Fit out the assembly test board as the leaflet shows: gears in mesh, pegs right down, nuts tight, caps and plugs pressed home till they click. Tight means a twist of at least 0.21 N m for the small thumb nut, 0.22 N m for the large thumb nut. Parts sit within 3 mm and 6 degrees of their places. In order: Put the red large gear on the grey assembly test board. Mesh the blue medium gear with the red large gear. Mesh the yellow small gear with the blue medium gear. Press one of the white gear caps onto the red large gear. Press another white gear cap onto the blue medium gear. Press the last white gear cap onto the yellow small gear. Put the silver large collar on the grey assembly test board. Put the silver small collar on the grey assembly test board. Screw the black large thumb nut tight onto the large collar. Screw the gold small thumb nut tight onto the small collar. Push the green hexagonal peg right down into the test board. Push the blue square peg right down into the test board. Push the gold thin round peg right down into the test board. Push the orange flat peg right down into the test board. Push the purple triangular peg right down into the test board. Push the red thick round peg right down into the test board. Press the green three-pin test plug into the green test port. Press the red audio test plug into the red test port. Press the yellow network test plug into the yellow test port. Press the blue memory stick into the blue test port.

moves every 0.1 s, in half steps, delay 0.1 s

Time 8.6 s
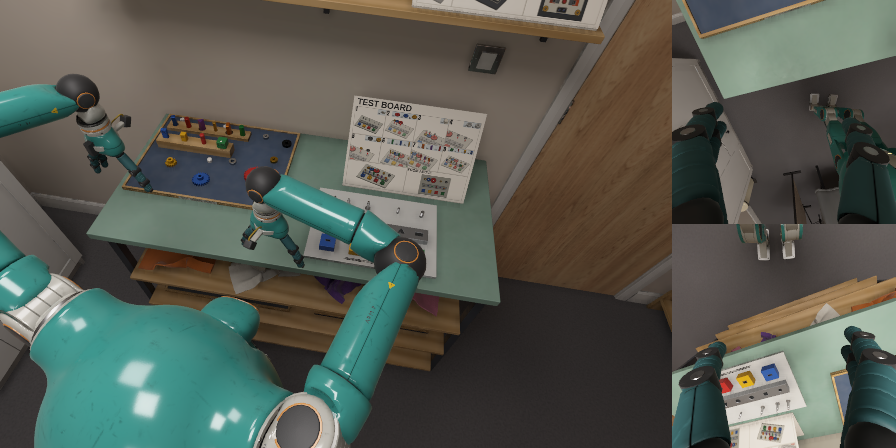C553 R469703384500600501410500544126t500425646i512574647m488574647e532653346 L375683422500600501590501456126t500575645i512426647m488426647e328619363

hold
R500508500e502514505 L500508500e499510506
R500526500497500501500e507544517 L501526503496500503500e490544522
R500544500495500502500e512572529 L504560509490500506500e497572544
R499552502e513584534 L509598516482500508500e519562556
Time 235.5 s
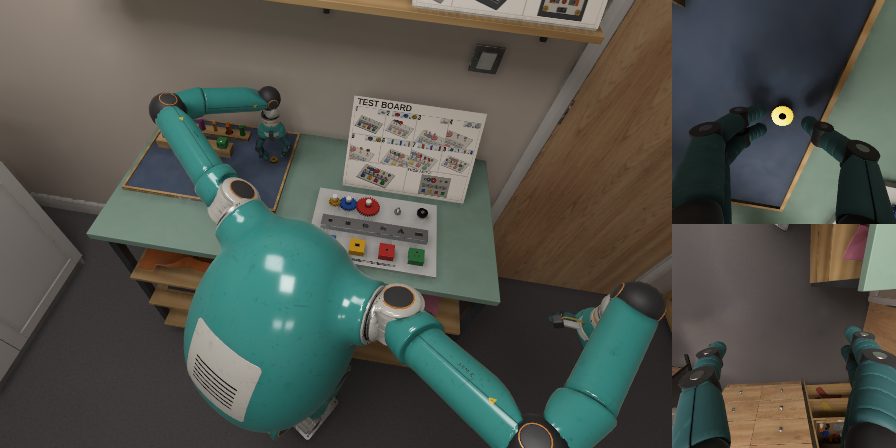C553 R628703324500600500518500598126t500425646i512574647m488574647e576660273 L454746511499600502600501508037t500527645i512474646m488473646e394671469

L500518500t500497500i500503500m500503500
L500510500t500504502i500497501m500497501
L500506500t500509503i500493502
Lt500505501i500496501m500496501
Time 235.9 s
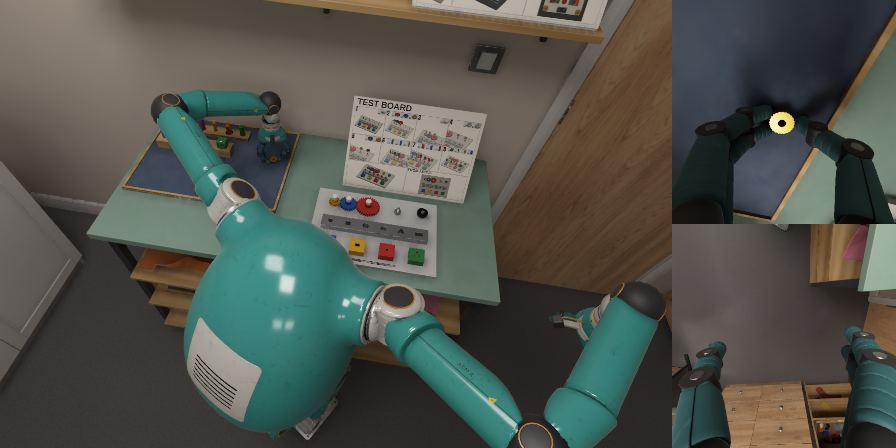C553 R628703324500600500518500598126t500425646i512574647m488574647e576660273 L454750511499600502599501513027t500522644i512478646m488478646e394672470

Lt500505501
Li500498500
Lt500504501
Lt500505501
hold
Lt500499501i500504500m500503500
Lt500497500m500504500
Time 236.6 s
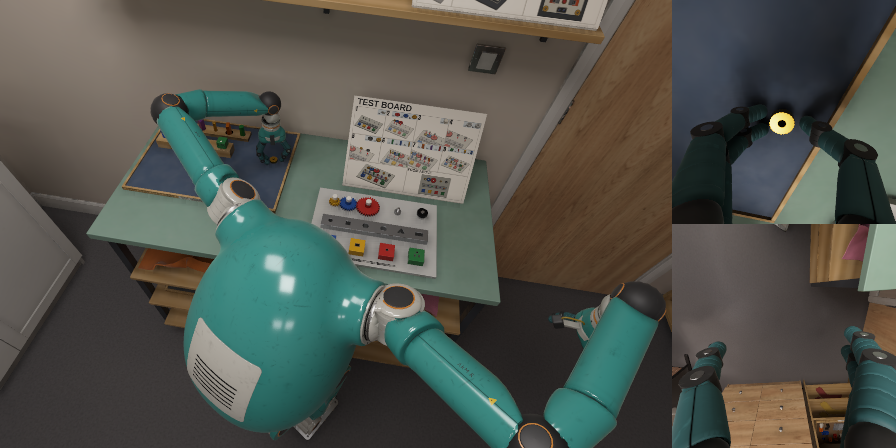C553 R628703324500600500518500598126t500425646i512574647m488574647e576660273 L454750511499600502599501513034t500526645i512474646m488475646e394672470

Lt500496500i500505500
Lt500496500i500505500m500504500
Lt500496500i500505500m500504500
Lt500495500i500505500m500504500
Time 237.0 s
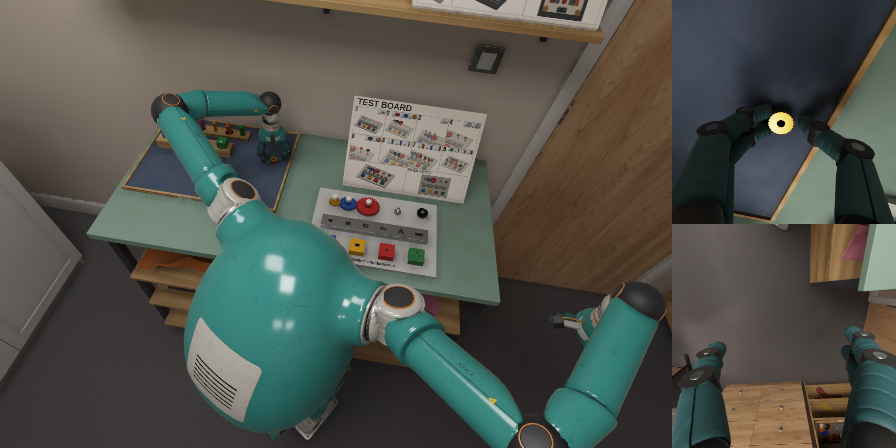C553 R628703324500600500518500598126t500425646i512574647m488574647e576660273 L454750511499600502599501513027t500524645i512480646m488479646e394672470

Lt500495500i500505500m500504500
Lt500495500i500505500m500504500
Lt500494500i500505500m500504500
Lt500499499i500500499m500501500
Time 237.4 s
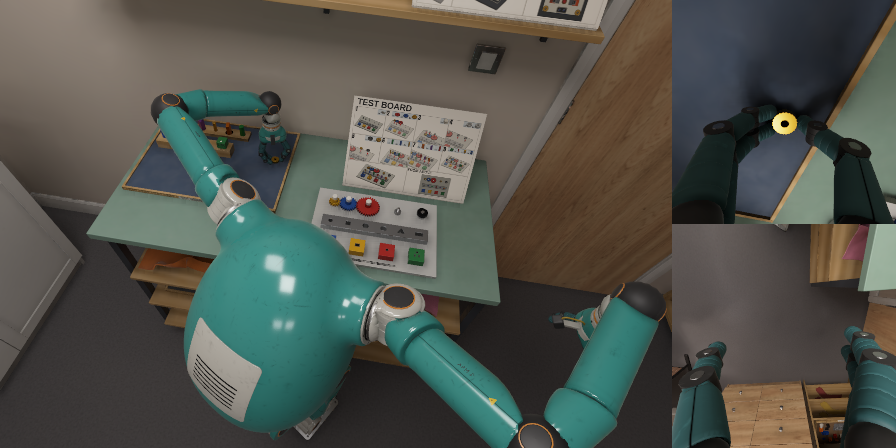C553 R628703324500600500518500598126t500425646i512574647m488574647e576660273 L454749511499600502599500513022t500523646i512484647m488483647e394672470

Lt500489496i500507497m500506498
Lt500479491i500514494m500513495
Lt500472487i500519492m500518492
Lt500475488m500518492
